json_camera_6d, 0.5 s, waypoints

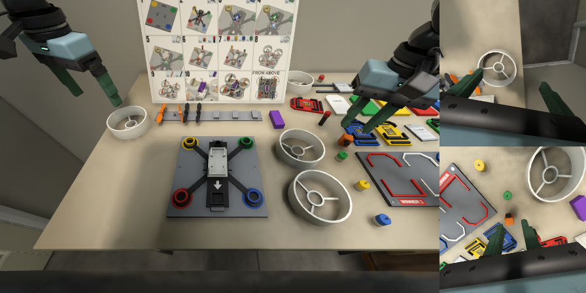R 307 -50 353, -1 62 79, -91 -32 24, 34. L -290 -120 369, 1 61 79, -94 -26 21, 110. Base. Head 0 52. Camera 318, 0 -62 -79
{"right": {"position": [0.307, -0.050, 0.353], "rotation": [-0.403, 0.719, -0.566, -0.915, -0.324, 0.240], "gripper": 0.034}, "left": {"position": [-0.290, -0.120, 0.369], "rotation": [-0.338, 0.743, -0.577, -0.941, -0.263, 0.212], "gripper": 0.110}, "base": [0.000, 0.000, 0.000], "head": [0.002, 0.906]}

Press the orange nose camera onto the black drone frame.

{"right": {"position": [0.317, -0.042, 0.368], "rotation": [-0.420, 0.714, -0.561, -0.908, -0.336, 0.251], "gripper": 0.034}, "left": {"position": [-0.290, -0.120, 0.370], "rotation": [-0.338, 0.742, -0.579, -0.941, -0.264, 0.212], "gripper": 0.110}, "base": [0.000, 0.000, 0.000], "head": [0.001, 0.906]}
